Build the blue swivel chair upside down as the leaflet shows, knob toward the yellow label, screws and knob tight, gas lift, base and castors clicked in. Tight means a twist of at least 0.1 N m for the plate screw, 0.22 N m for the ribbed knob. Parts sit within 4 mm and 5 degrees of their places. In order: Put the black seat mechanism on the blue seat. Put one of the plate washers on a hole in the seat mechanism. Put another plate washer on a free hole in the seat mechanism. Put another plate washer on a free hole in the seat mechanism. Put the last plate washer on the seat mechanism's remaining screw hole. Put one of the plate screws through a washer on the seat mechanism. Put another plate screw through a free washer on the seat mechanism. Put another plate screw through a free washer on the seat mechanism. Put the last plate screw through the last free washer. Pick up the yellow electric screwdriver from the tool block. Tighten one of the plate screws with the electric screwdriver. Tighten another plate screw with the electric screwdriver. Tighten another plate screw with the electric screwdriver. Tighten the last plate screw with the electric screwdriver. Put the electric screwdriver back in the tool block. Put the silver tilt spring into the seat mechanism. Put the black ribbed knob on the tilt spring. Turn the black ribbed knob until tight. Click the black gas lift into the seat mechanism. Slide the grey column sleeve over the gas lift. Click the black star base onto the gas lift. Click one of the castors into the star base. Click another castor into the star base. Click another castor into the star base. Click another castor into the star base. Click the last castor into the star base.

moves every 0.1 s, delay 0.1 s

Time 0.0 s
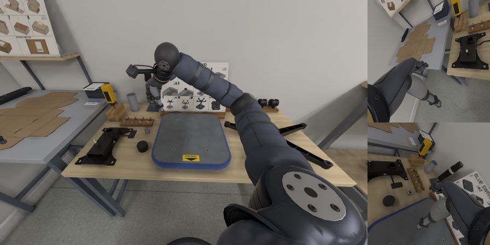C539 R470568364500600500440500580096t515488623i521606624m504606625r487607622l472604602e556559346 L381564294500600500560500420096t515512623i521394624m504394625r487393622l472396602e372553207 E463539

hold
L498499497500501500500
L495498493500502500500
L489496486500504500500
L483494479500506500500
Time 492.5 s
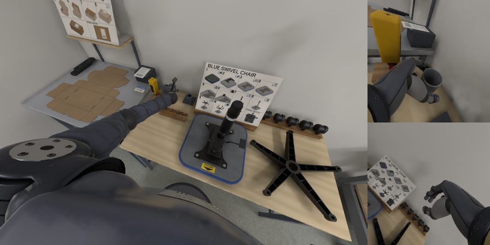C557 R632549304501594534501466594017t515531624i523562625m506563625r490540566l479539560e636550195 L478657426537558573589500455078t515500624i524406626m506406625r490460567l479461559e442603318 E521557

Lt500494500i500504500m500505500
Lt500494500m500505500
Lt500494500i500504500m500505500
Lt500495500i500504500m500505500
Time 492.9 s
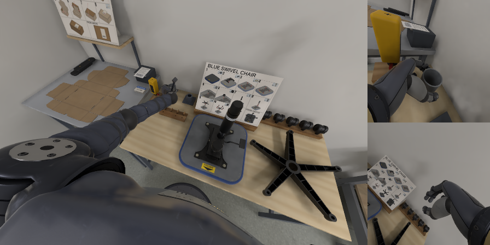C557 R632549304501594534501466594017t515531624i523562625m506563625r490540566l479539560e636550195 L478657426537558573589500455067t515494624i524410626m506411625r490460567l479461559e442603317 E521557

Lt500495500i500504500m500505500
Lt500495500i500504500m500505500
Li500504500m500505500
Lt500501500i500504500m501500500
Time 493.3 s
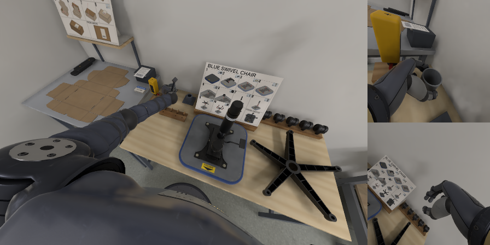C557 R632549304501594534501466594017t515531624i523562625m506563625r490540566l479539560e636550195 L478657426537558573589500455057t515488624i524416626m506417625r490460567l479461559e442603317 E521557

Li500504500
Li500505500m500499500
Li500501500
Lt501492500i500502500m500503500r500500499
Lt501485499i500505499m500507499r500500497l500500498
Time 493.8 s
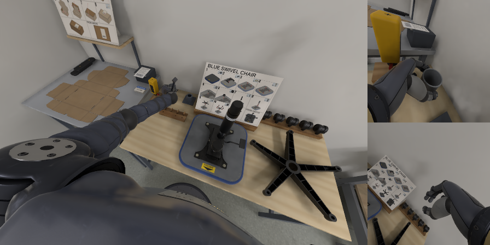C557 R632549304501594534501466594017t515531624i523562625m506563625r490540566l479539560e636550195 L478657426537558573589500455057t515490624i524419626m506417625r490460567l479461559e442603318 E521557

Lt501481498i499508499m500509499
Lt501483498i499509499r500500497l501500497
Lt501482498i499510499m500509498r500500497
Lr500500497l501500498
Lr500500497l500500498
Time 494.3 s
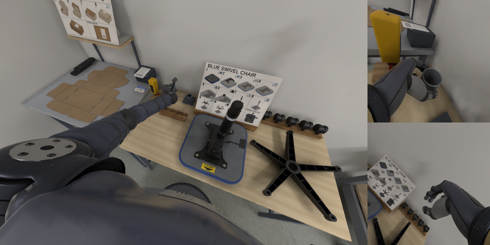C557 R632549304501594534501466594017t515531624i523562625m506563625r490540566l479539560e636550195 L478657426537558573589500455053t515487624i524420625m506419625r490460563l479461556e442603318 E521557

L500499500
L500496500r500500497l500500498
L500492500
L500486499500501500500r500499497l500499498
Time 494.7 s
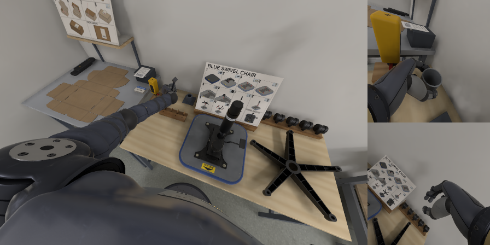C557 R632549304501594534501466594017t515531624i523562625m506563625r490540566l479539560e636550195 L478656426537558573589500455053t515487624i524420625m507419625r490460560l479461554e442603317 E521557

L501480498500502500500
L503474495500505500500
L505470493500509500500
L507469490500512499500r499499499l500499499e468489499
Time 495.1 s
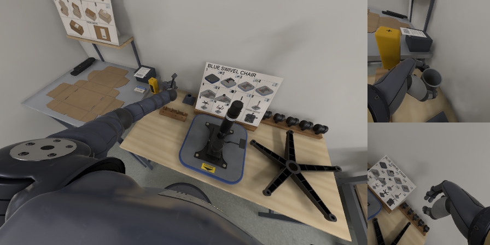C557 R632549304501594534501466594017t515531624i523562625m506563625r490540566l479539560e636550195 L479648425539558572588500452053t515487624i524420625m507419625r490459557l479460552e435602317 E521557

L509469487500515499500e466486499
L510469485500518500500e467485498
L511469484500519500500r500498499e469483498
L512468484501519500500e472481499
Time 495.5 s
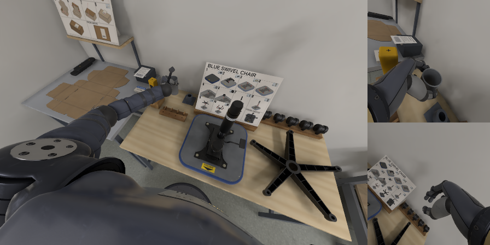C557 R632549304501594534501466594017t515531624i523562625m506563625r490540566l479539560e636550195 L483635419554558561575499434053t515487624i524420625m507419625r490458556l478459551e421596317 E521557

L512468484500519500500e474479500
L512469484500519500500e476477500
L512469484500518499500e479476501
L513469482500518499500e482475501
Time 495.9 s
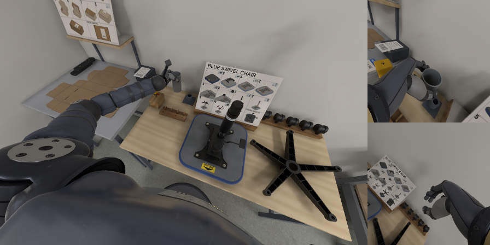C557 R632549304501594534501466594017t515531624i523562625m506563625r490540566l479539560e636550195 L489621412568558545555500416053t515487624i524420625m507419625r490457556l478459551e410588316 E521557

L515470481500519500500
L517470479500519500500
L518471477500519500500
L519472477500519500500
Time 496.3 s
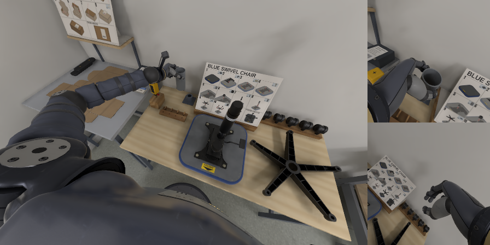C557 R632549304501594534501466594017t515531624i523562625m506563625r490540566l479539560e636550195 L496609403578557524530500405053t515487624i524420625m507419625r490457556l478459551e404578317 E521557

L519472476500519500500
L520472475500519500500
L520472475500518500500
L521472475500518500500
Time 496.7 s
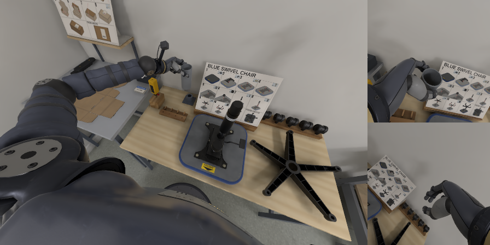C557 R632549304501594534501466594017t515531624i523562625m506563625r490540566l479539560e636550195 L505597391582558502502500400053t515487624i524420625m507419625r490457556l478459551e401568318 E521557

L521473476500519500500
L522474475500519500500
L522475475499519500500
L522475474500519499500
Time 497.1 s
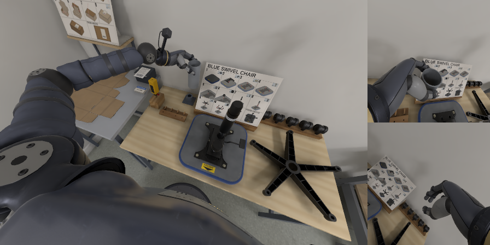C557 R632549304501594534501466594017t515531624i523562625m506563625r490540566l479539560e636550195 L514585380579558480475500403053t515487624i524420625m507419625r490457556l478459551e403562321 E521557

L522476474500519499500
L522478473500518500500e517497511
L522478474500518500500e520497512
L522479474500519500500e522498512
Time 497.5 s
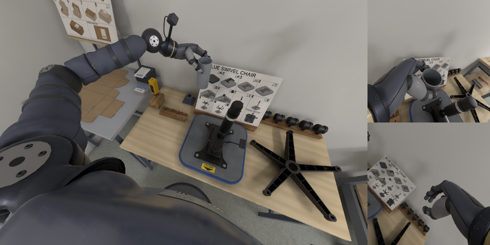C557 R632549304501594534501466594017t515531624i523562625m506563625r490540566l479539560e636550195 L524575368571557459450500414053t515487624i524420625m507419625r490457556l478459551e409561325 E521557

L523478473500519500500
L524479473500518500500
L525481472500518500500
L526484469500518500500
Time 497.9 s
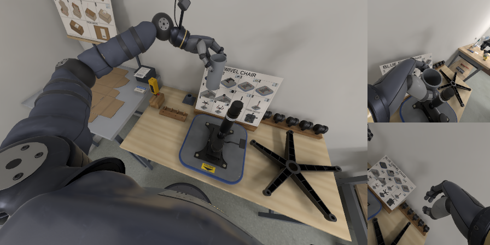C557 R632549304501594534501466594017t515531624i523562625m506563625r490540566l479539560e636550195 L533565355557557441428500431053t515487624i524420625m507419625r490457556l478459551e420560331 E521557

L528488466500518500500
L530492465500517500500
L530497465500516500500e535498507
L525501470500513500500e528500504
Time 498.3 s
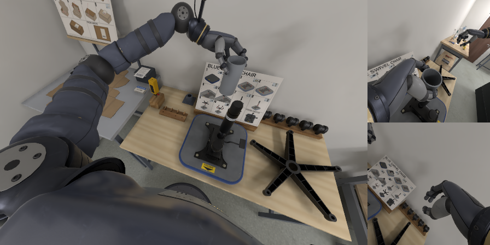C557 R632549304501594534501466594017t515531624i523562625m506563625r490540566l479539560e636550195 L545560341539558428412500453053t515487624i524420625m507419625r490457556l478459551e434560335 E521557

L519503476500510499500e522503502
L511504485499506499500e514503501
L505505493499503500500
L501503498500501500500
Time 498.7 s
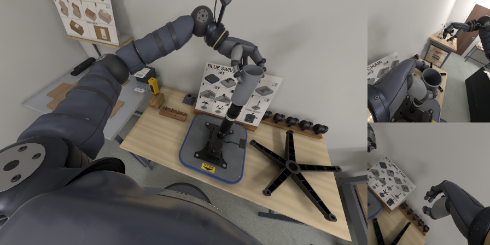C557 R632549304501594534501466594017t515531624i523562625m506563625r490540566l479539560e636550195 L553561330527557422405501467053t515487624i524420625m507419625r490457556l478459551e444560337 E521557

hold
hold
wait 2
L500501499501500501500
L501502499
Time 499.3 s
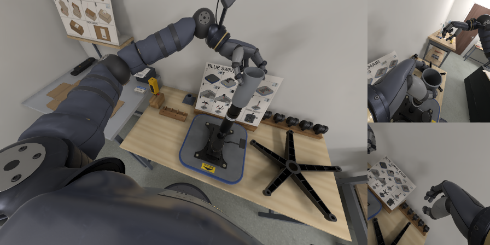C557 R632549304501594534501466594017t515531624i523562625m506563625r490540566l479539560e636550195 L553562329526557422405500468053t515487624i524420625m507419625r490457556l478459551e445560337 E521557

L501504499501500501500
L501507499501500501500
L500512499
L500516500
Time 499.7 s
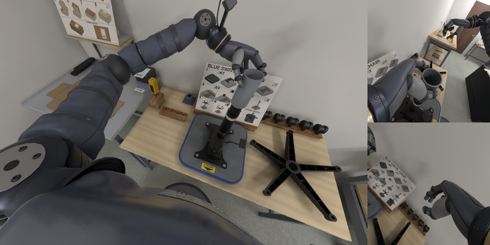C557 R632549304501594534501466594017t515531624i523562625m506563625r490540566l479539560e636550195 L554564329525559423405499468053t515487624i524420625m507419625r490457556l478459551e445560337 E521557

L500521500
L500524500
L499520500
L499514500
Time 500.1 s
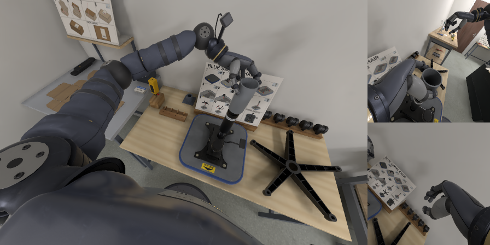C557 R632549304501594534501466594017t515531624i523562625m506563625r490540566l479539560e636550195 L554572329525559423405499468053t515487624i524420625m507419625r490457556l478459551e445565336 E521557

L500509500
L500506500
L500503500
hold
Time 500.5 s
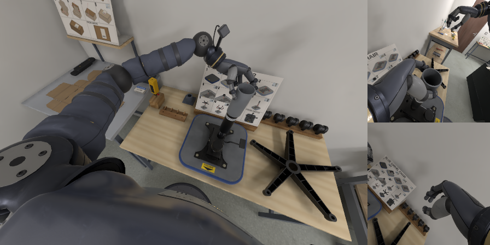C557 R632549304501594534501466594017t515531624i523562625m506563625r490540566l479539560e636550195 L554577329525559423405499468053t515487624i524420625m507419625r490457556l478459551e444568335 E521557

hold
hold
L500508500
L500518500
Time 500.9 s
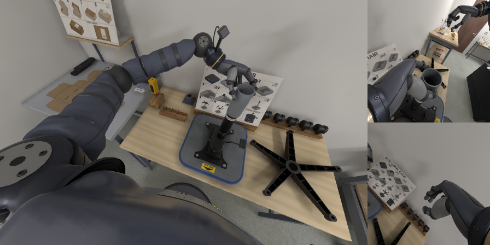C557 R632549304501594534501466594017t515531624i523562625m506563625r490540566l479539560e636550195 L554578329525559423405499468053t515487624i524420625m507419625r490457556l478459551e444568335 E521557

L500532500e499513497
L500543500e499517495
L500550500
L500551499
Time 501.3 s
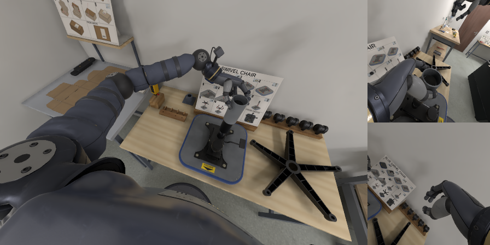C557 R632549304501594534501466594017t515531624i523562625m506563625r490540566l479539560e636550195 L554593329525559423405499468053t515487624i524420625m507419625r490457556l478459551e444574334 E521557

L500551499
L500550500
L499548500e505521491
L500543500e506516493
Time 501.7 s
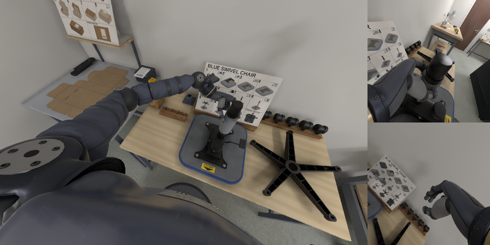C557 R632549304501594534501466594017t515531624i523562625m506563625r490540566l479539560e636550195 L554616329525559423405499468053t515487624i524420625m507419625r490457556l478459551e445586329 E521557

L500535500
L500526500
L500518499
L500512499
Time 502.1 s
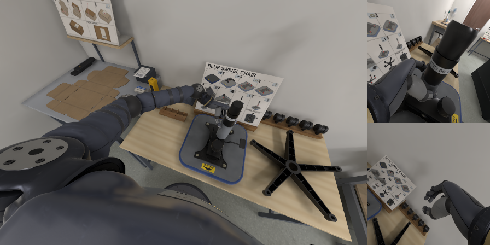C557 R632549304501594534501466594017t515531624i523562625m506563625r490540566l479539560e636550195 L554629329525559423405499468053t515487624i524420625m507419625r490457556l478459551e447592326 E521557

L499507500
L500504501
Lt501481497i500509499m499508499
hold
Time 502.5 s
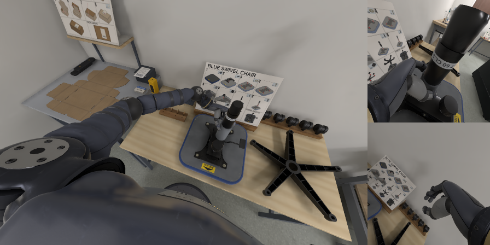C557 R632549304501594534501466594017t515531624i523562625m506563625r490540566l479539560e636550195 L554633329525559423405499468053t515488624i524420625m506419625r490457556l478459551e448594325 E521557

hold
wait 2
Lt500491499i499505500m500504500
Lt500501500i500501500m500501500
Lt500501500i500499500m500499500
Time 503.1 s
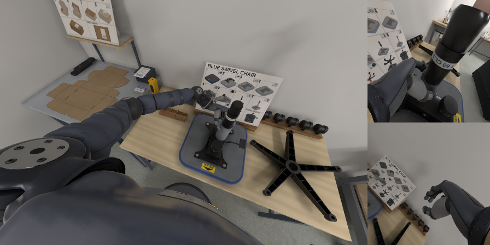C557 R632549304501594534501466594017t515531624i523562625m506563625r490540566l479539560e636550195 L554633329525559423405499468053t515488624i524420626m506418625r490457556l478459551e448594325 E521557

Lt500502500i500497500m500497500
Lt500503500i500496500m500496500
Lt500507500i500492500m500492500r500501502l500501501
Lt500510500i500490500m500491500r500504503l501503503
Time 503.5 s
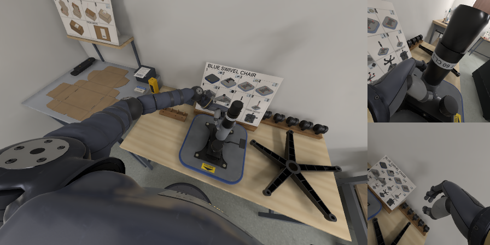C557 R632549304501594534501466594017t515531624i523562625m506563625r490540566l479539560e636550195 L554633329525559423405499468061t515491624i524416626m506415625r490457556l478459551e448594325 E521557

Lt500507500r500501505l501502505
Lr500501504
Lr500499505
Ll500500502
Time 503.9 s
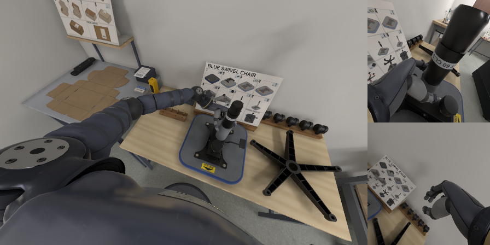C557 R632549304501594534501466594017t515531624i523562625m506563625r490540566l479539560e636550195 L554633329525559423405499468077t515500624i524407626m506407625r490459561l479461556e448594325 E521557

Lr500500502
Lr500500502l500500502
hold
Lr500500502l501500502
L497499501r500501501
L493496504501498501500
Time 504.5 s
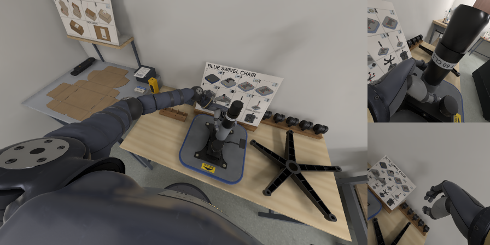C557 R632549304501594534501466594017t515531624i523562625m506563625r490540566l479539560e636550195 L554633329525559423405499468077t515500624i524407626m506407625r490459565l479461559e448594325 E521557

L487491509502496501500
L480486516504493501500
L473481521505490502500
L466478524506489503500e459478504
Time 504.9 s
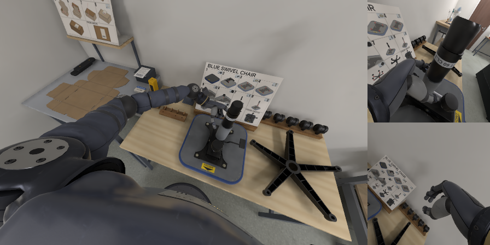C557 R632549304500594534501466594017t515531624i523562625m506563625r490540566l479539560e636550195 L549629333529562427407499463077t515500624i524407626m506407625r490460566l479461559e441591326 E521557

L461477524506488503500e455474501
L458477523506487504500
L456477520507488504500
L455478517507488505500
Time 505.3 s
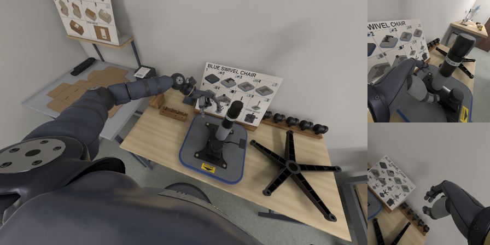C557 R632549304501594534501466594017t515531624i523562625m506563625r490540566l479539560e636550195 L533620344538570439416499446077t515500624i524407626m506407625r490460566l479461559e422581326 E521557

L454479515507488505500
L453480514507489506500
L453479514507489506500
L453479514506488507500e466473480
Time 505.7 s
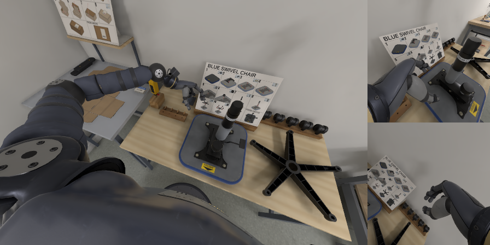C557 R632549304500594534501466594017t515531624i523562625m506563625r490540566l479539560e636550195 L513611351542579455427500432077t515500624i524407626m506407625r490460566l479461559e404570320 E521557

L453478513505488507500
L454478512505488507500
L454477511505488507500
L455475509505488508500
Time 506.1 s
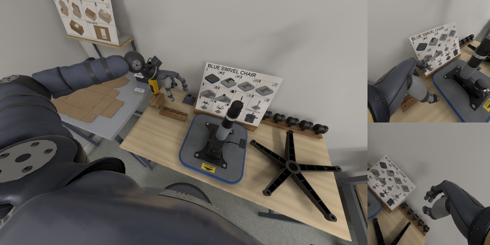C557 R632549304501594534501466594017t515531624i523562625m506563625r490540566l479539560e636550195 L492602357541586470441499419077t515500624i524407626m506407625r490460566l479461559e390560310 E521557

L456473508504488508500
L456471507504488508500
L456472506504488508500
L456471506503487508500
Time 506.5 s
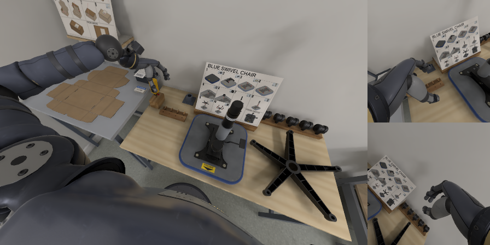C557 R632549304501594534501466594017t515531624i523562625m506563625r490540566l479539560e636550195 L473590361535592483457500410077t515500624i524407626m506407625r490460566l479461559e381553299 E521557

L457471506502487508500
L457472506502488508500
L457471506502488509500
L457470505502488509500
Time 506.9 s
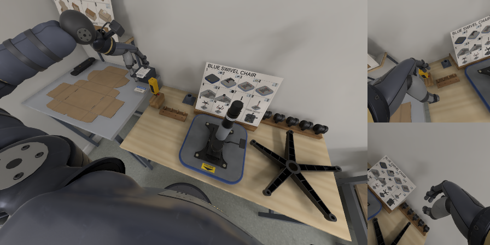C557 R632549304501594534501466594017t515531624i523562625m506563625r490540566l479539560e636550195 L453578364526596493476500403077t515500624i524407626m506407625r490460566l479461559e376549290 E521557

L457470503501489508500
L457470501501491508500
L457470500501491509500
L458470500500491508500
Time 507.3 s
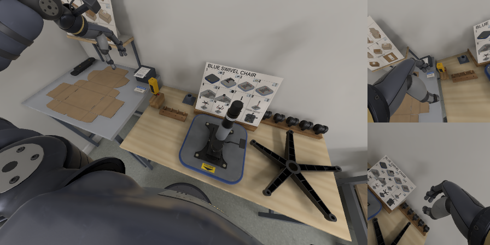C557 R632549304501594534501466594017t515531624i523562625m506563625r490540566l479539560e636550195 L434565366515599499492500400077t515500624i524407626m506407625r490460566l479461559e374548286 E521557

L462472500500492508500
L467476500500493507500
L474482500500495505500
L482487500499497504500
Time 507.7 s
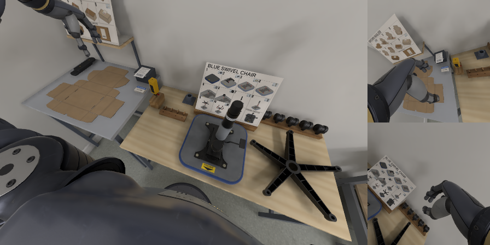C557 R632549304501594534501466594017t515531624i523562625m506563625r490540566l479539560e636550195 L417553365504600501505500400077t515500624i524407626m506407625r490460566l479461559e374547286 E521557

L490492500499498503500
L497497500500499501500
hold
hold
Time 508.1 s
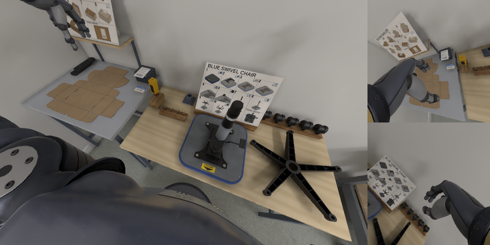C557 R632549304501594534501466594017t515531624i523562625m506563625r490540566l479539560e636550195 L411549365500600500508500400077t515500624i524407626m506407625r490460566l479461559e375547287 E521557

L500500500
R500503500t500491500i500509500m500508500
R500508501499502500500t500483500i500517500m500517500
R500518502497505500500t500476500i500524500m500523500 L500500500
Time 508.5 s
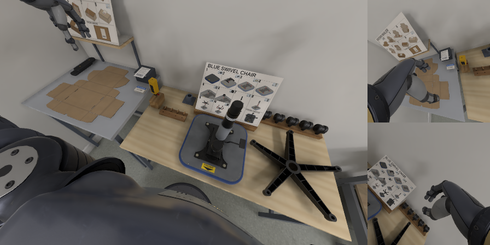C557 R632550304501594534501466594026t515526624i523567625m506568625r490540566l479539560e636550195 L411549365500600500508500400077t515500624i524407626m506407625r490460566l479461559e375547287 E521557

R501529503496509500500t500474500i500526500m500526500
R501539504495512501500t500476500i500521501m500523500
R501547505494513501500
R502553504493514501500i500506499
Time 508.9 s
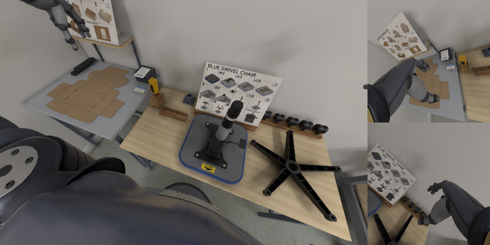C557 R632564306504596527515472595089t515495625i524599626m506599626r490540566l479539560e636550194 L411549365500600500508500400077t515500624i524407626m506407625r490460566l479461559e375547287 E521557

R504555503493515502500
R506555500494514502500
R509554496496513501500
R511553493496512501500
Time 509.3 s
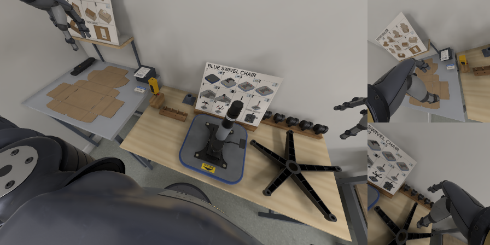C557 R635588306506598517536482592094t515491624i523599626m506602626r490540566l479539560e636553196 L411549365500600500508500400077t515500624i524407626m506407625r490460566l479461559e375547287 E521557

R512552490496512502500
R513552489497511502500
R514552487497509501500
R513552486496506502500
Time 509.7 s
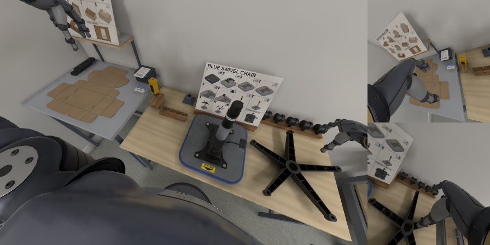C557 R640611301506599511551488585094t515491624i523599626m506602626r490540566l479539560e636556196 L411549365500600500508500400077t515500624i524407626m506407625r490460566l479461559e375547287 E521557

R513552484496504502500
R513551483496503502500
R512551483496503503500e500507502
R511550483497503503500e500508505
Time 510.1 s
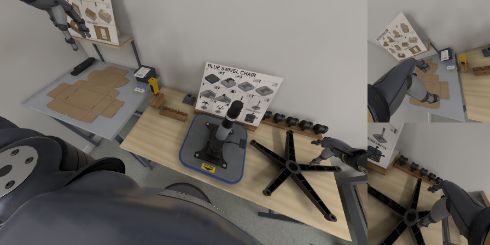C557 R646634294503600504557495582094t515491624i523599626m506602626r490540566l479539560e636559196 L411549365500600500508500400077t515500624i524407626m506407625r490460566l479461559e375547287 E521557

R510549483497504502500
R508546484498504501500
R506538488499504500500
R503528492500503500500
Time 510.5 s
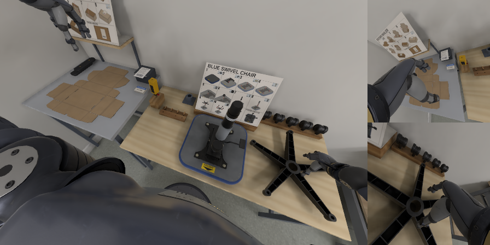C557 R650655287500600500561500579094t515491624i523599626m506602626r490540566l479539560e635564198 L411550365500600500508500400077t515500624i524407626m506407625r490460566l479461559e375547287 E521557

R501518496500502500500
R500509498
hold
R500500500
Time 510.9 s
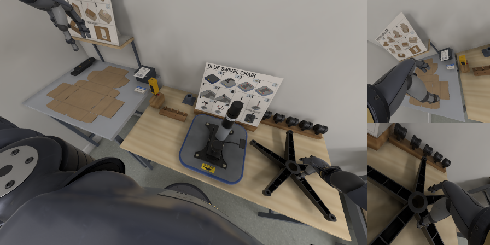C557 R650662285500600500563500578094t515491624i523599626m506602626r490540566l479539560e635568199 L411550365500600500508500400077t515500624i524407626m506407625r490460566l479461559e375547287 E521557

hold
hold
R500500500
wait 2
R500502501
R501505503
R501510504
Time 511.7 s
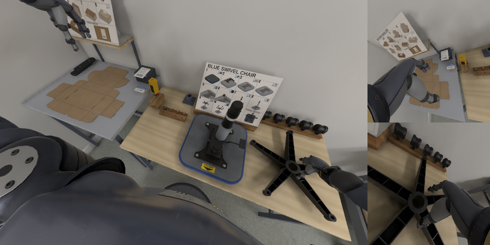C557 R650662286500600500563500578094t515491624i523599626m506602626r490540566l479539560e635569199 L411550365500600500508500400077t515500624i524407626m506407625r490460566l479461559e375547287 E521557

R502514505
R502518504
R501520503500499500500
R500519502
